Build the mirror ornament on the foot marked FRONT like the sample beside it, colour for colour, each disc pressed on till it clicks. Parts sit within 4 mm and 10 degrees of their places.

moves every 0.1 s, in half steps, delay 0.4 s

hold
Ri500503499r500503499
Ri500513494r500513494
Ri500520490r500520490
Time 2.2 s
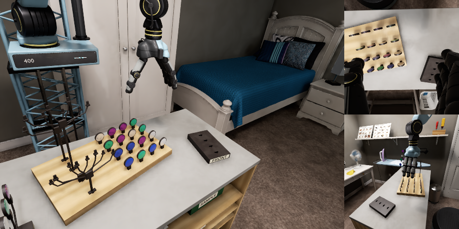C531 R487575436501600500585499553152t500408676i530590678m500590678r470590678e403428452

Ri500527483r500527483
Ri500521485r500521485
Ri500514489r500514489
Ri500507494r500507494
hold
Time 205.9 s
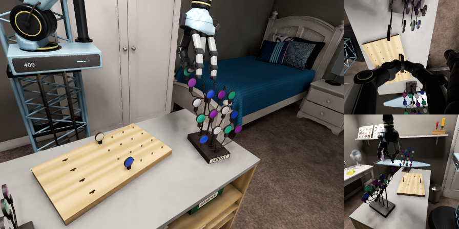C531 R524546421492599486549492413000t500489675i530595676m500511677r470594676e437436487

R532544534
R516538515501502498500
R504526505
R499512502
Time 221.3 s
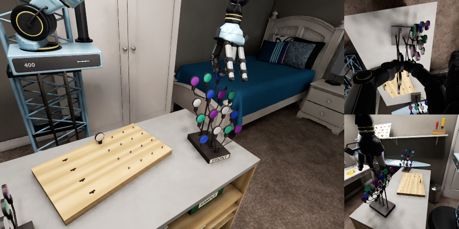C531 R554558445493598484543488411000t500488675i530606672m500510677r470602674e456456496

R498502499t500501500i500501500m500499500r500501500
R500502500t500499500i500501500m500501500
R500498500r500501499
R500488500t500500499
R498472499t500499499i500501499m500500499
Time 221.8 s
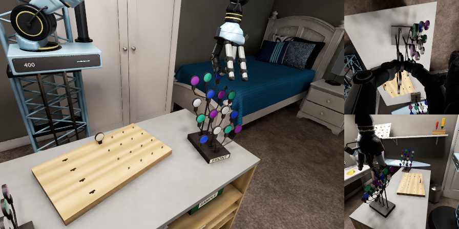C531 R554557444493598484543488411000t500488675i530605672m500510677r470601674e456456496

R496452499t500495500i500505497m500505500r500506497
R491438498500498500500t500490501i500512492m500510500r500514491
R475442494i500510493m500508500r500517488
R452462487502496501500t500495500i500513490r500514490
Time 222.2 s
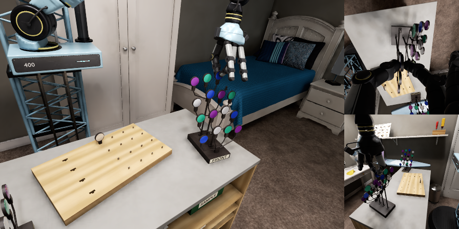C531 R554556444493598484543488411004t500485675i530605672m500513678r470601674e455455496

R426490479502494501500t500498500r500509492
R408512476500494500500i500508493
R401530476500494500500r500505496e442450507
R401540476500492503500i500504497e450460503
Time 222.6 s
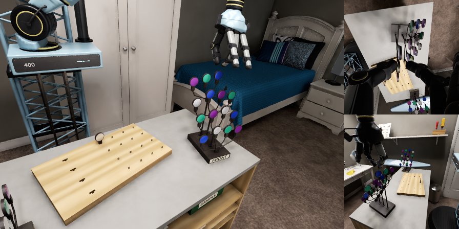C531 R552546444493598484544488411019t500478676i530613667m500520678r470614666e452451495

R405546474500492503500i500505496e455464496
R406548475502492501500i500503497e459466492
R405550476502492501500
R406552475499490502500i500501499
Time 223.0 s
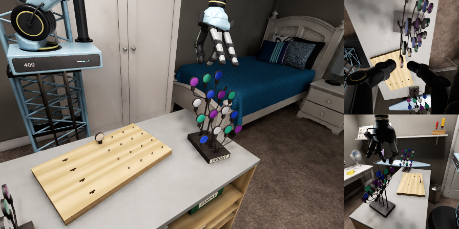C531 R531548438494599484549489413022t500476676i530621660m500521678r470624658e437437496

R408550473499490502500
R406550475502490501500
R405550476502492501500
R406550475500492500500
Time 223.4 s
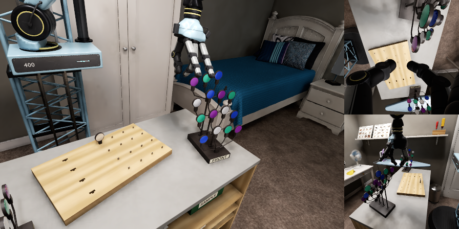C531 R514558434494599484553490416022t500476676i530622659m500521678r470625657e431432494

R408552476500490500500
R406550475500490503500
R406550475500490503500e491494478
R408552476502492501500e494496475
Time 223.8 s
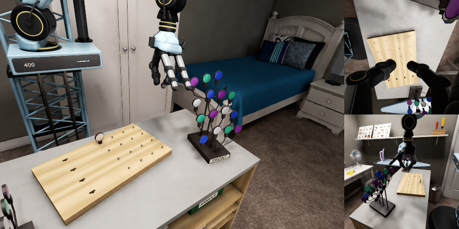C531 R491570427495599484560490421022t500476676i530623658m500521678r470625657e422426488

R408554476500492500500
R409556474500492500500
R412560477502492501500
R417564478502492501500
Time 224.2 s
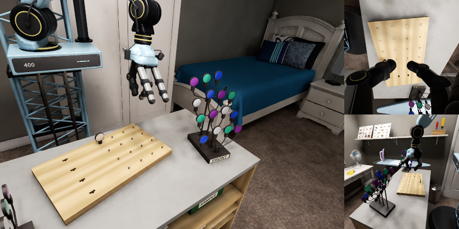C531 R472582422496599484566491426022t500476676i530623658m500521678r470625657e420424483

R426568482500492500500e529522444
R435572484500494500500e539530442
R451574488500496500500e543538432
R467576490500496500500e542544421
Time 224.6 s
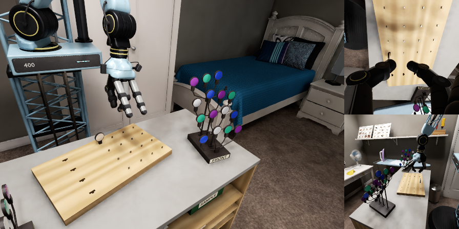C531 R452594417497599484571491430022t500476676i530623658m500521678r470625657e422426472

R479570494e536544425
R491558498500498500500
R500542500
R502526501
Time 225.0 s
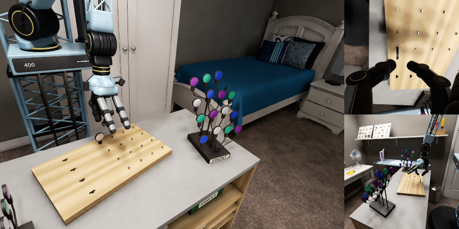C531 R441608414497599484573491433022t500476676i530623658m500521678r470625657e428431462

R500512500501500498500
hold
R500500500
hold
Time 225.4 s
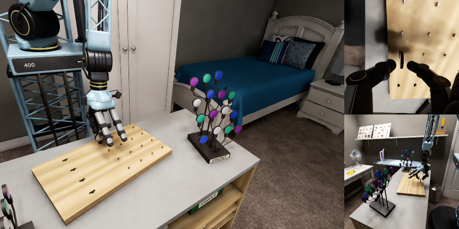C531 R438621413497599483575491434022t500476676i530623658m500521678r470625657e435440449

hold
hold
Rt500502500i500501499m500499500
Rt500504500m500496500
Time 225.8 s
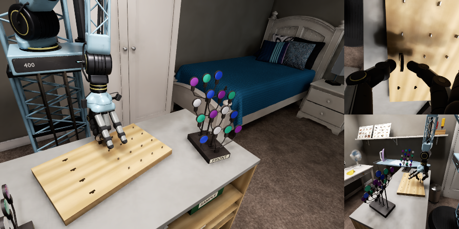C531 R438622413497599484575491434022t500476676i530623658m500521678r470625657e436441446

Rt500504500
Rt500504500i500502498m500496500
Rt500504500m500496500
Rt500504500m500496500
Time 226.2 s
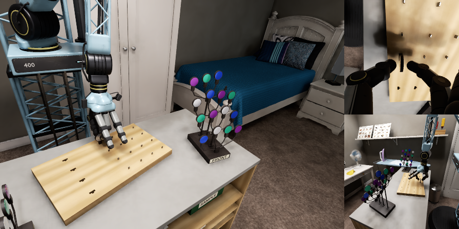C531 R438622413497599484575491434021t500477676i530623659m500521678r470625657e436441446

Rt500504500m500496500
Rt500504500m500496500
Rt500504500m500496500
Rt500504500m500496500
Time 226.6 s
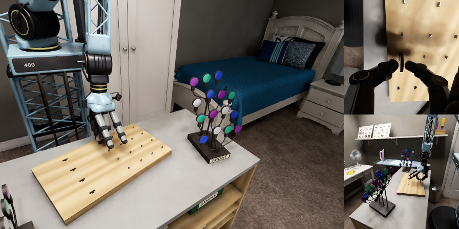C531 R438622413497599484575491434011t500482676i530622659m500516678r470625657e436441446

Rt500506498i500502498m500491496
Rt500516492i500499501m500475487r500496503
Rt500525486i500495504m500462476r500492506
Rt500526485i500492506m500461475r500493506
R500496500i500491506m500461475r500492506
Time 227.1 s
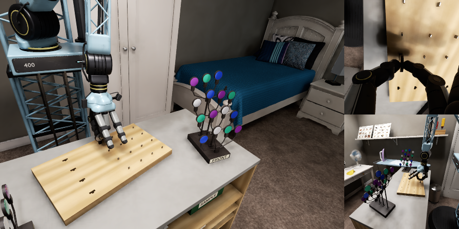C531 R438622413497599484575491434003t500486676i530622660m500512678r470625657e436441446

R500486500i500492506r500492506
R502470501i500492505r500492506
R507448508i500492505r500492505
R516430512r500492505
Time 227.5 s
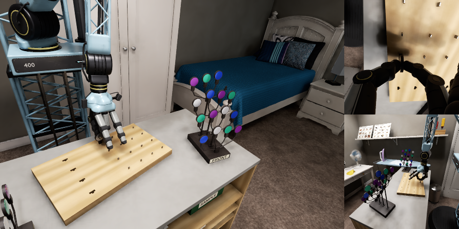C531 R438622413497599484575491434000t500488675i530615665m500510677r470618663e435441447

R529430522i500494503e468458589
R537438528i500495503r500494503e468466579
R543440530i500495502e468470573
R556436539499500502500i500496502r500496502e461470568
